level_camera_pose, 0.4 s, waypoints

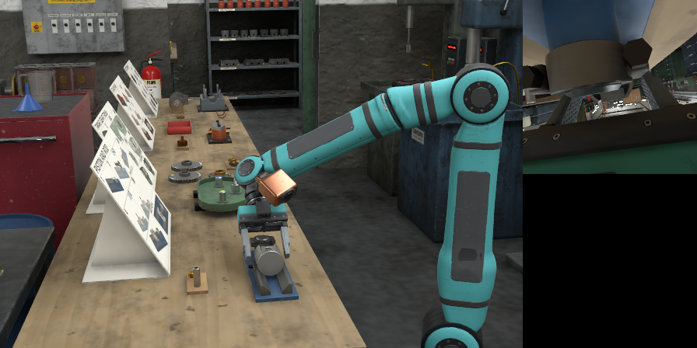R 4 553 1310, 11 56 -82, 99 1 14, 76. Base. Camera 603, 0 27 96, 100 2 0
R501638578511556418599501514076 B500500500

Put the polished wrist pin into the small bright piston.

R499627575510563423599501514070
